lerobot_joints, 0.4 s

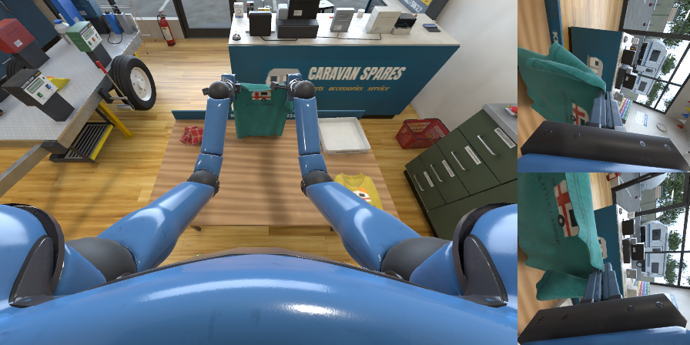R joints -6 40 80 2 -55 89, 831 -128 394, 89 12 -44, 44 5 90, 6. L joints -8 40 79 -1 -55 -90, 831 106 393, 89 -12 -44, 43 -6 90, 3. Torso joints 761. Base. Head 0 60. Camera 98 0 870, 50 0 -87, 0 -100 0
{"right_j1.pos": -6.2, "right_j2.pos": 39.7, "right_j3.pos": 79.8, "right_j4.pos": 1.9, "right_j5.pos": -55.4, "right_j6.pos": 88.6, "right_grip.pos": 7, "left_j1.pos": -8.5, "left_j2.pos": 40.0, "left_j3.pos": 78.9, "left_j4.pos": -0.7, "left_j5.pos": -54.9, "left_j6.pos": -89.6, "left_grip.pos": 3, "t1.pos": 760.7, "forward.pos": 0.0, "left.pos": 0.0, "turn_left.pos": 0.0, "pan.pos": -0.1, "tilt.pos": 60.0}

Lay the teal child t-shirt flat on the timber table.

{"right_j1.pos": -6.9, "right_j2.pos": 28.7, "right_j3.pos": 90.6, "right_j4.pos": 1.1, "right_j5.pos": -58.6, "right_j6.pos": 89.4, "right_grip.pos": 4, "left_j1.pos": -9.4, "left_j2.pos": 29.0, "left_j3.pos": 89.9, "left_j4.pos": -1.6, "left_j5.pos": -58.2, "left_j6.pos": -88.7, "left_grip.pos": 5, "t1.pos": 760.8, "forward.pos": 0.0, "left.pos": 0.0, "turn_left.pos": 0.0, "pan.pos": 0.1, "tilt.pos": 60.0}
